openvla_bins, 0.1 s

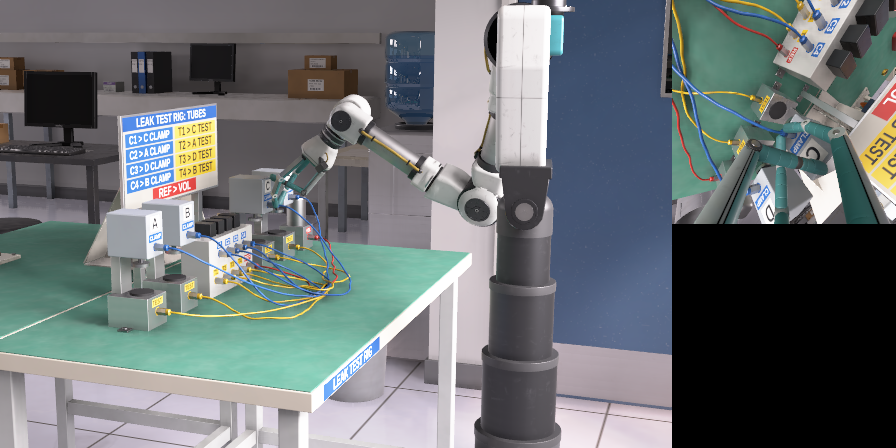R -139 -49 2433, -60 71 37, -71 -68 14, 35, tips 0 53 154, 8 0 198, -10 0 198. Base. Camera 562, 0 -98 -18

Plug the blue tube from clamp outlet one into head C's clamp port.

128 128 128 128 128 128 49 128 128 128 141 132 132 115 131 132 128 128 128
